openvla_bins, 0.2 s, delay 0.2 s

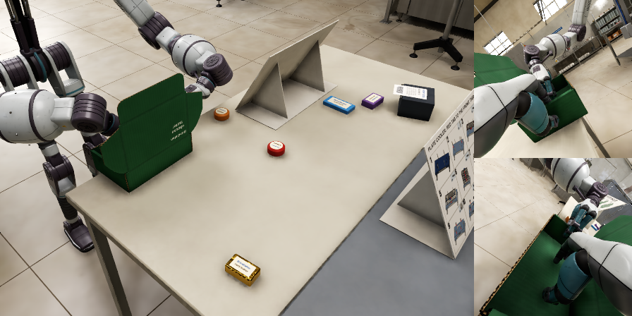R -305 1 1257, 10 82 57, 65 -48 58, 42, tips 21 15 153, 21 101 154, 8 54 91. L -212 -96 1334, -29 91 28, 58 -6 82, 0, tips 22 -47 151, 24 -78 155, 9 -56 79. Base. Camera 1618, 0 -77 -63

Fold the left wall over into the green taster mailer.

128 128 128 128 128 128 93 128 128 128 128 128 128 128 128 128 127 129 127 150 138 114 0 128 128 128 128 128 128 128 128 128 128 128 128
